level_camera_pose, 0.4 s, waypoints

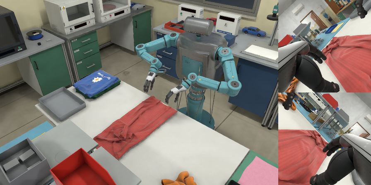R 31 1066 1451, -18 93 -33, -45 -37 -81, 70, tips 15 4 124, 21 90 125, 4 89 125. L 188 1064 1299, -32 93 -20, 79 38 48, 70, tips 15 -5 124, 21 -89 125, 4 -89 125. Base. Camera 1204, -3 60 80, 100 4 0
R508766613482593467455463419070t500500500i500500500m500500500 L547766575468593480579538548070t500500500i500500500m500500500 B500500500

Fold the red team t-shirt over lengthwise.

R518787626476587457458450424070 L557787588457587475574550545070
